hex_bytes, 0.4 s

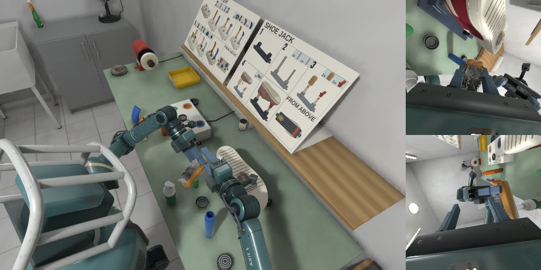R 14 613 477, -46 16 88, 13 99 -11, 65. L -11 706 531, 57 59 -58, 47 -80 -36, 36. Base. Camera 1749, 0 72 69, 100 0 0

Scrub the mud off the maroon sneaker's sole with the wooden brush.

97E7216E08E7855A2C68398DB795E32CE7D1773C2F800800800
